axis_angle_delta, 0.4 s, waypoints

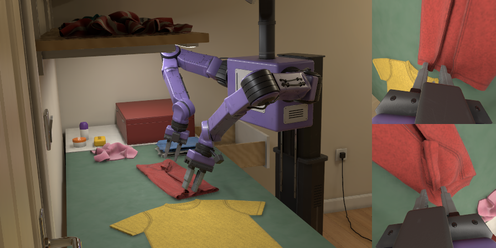R 356 -248 830, 25 -16 -96, 81 -51 29, 32. L 432 77 816, 43 -2 -90, -90 3 -43, 28. Base. Camera 1122 1487 1398, -43 -88 -22, -90 44 -4

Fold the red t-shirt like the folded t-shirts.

right position: -0.1 -0.8 3.4; rotation: 0.36 0.67 0.65 12.6; gripper: 3.5
left position: -1.2 0.0 2.0; rotation: 0.03 1.00 -0.01 9.6; gripper: 3.2
base: 0.0 0.0 0.0
